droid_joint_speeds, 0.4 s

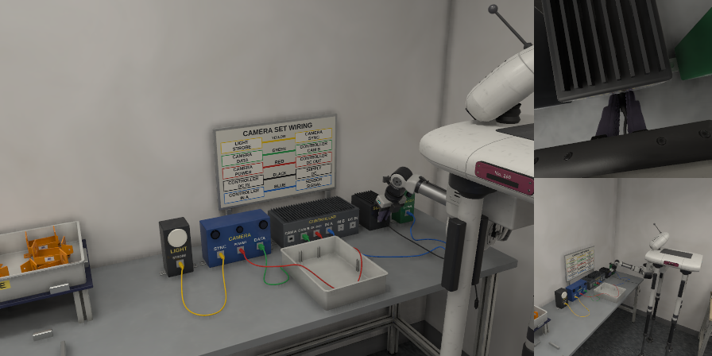R joints 67 69 -77 100 59 -82 27, 829 -164 55, 45 0 -89, 0 -100 0, 11. Torso joints 604. Base. Camera -620 946 838, 87 -37 -32, -40 -92 -3

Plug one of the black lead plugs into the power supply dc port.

[0.02, 0.00, 0.00, 0.04, 0.00, -0.02, 0.00, 1.00, 0.000, 0.000, 0.000, 0.000]
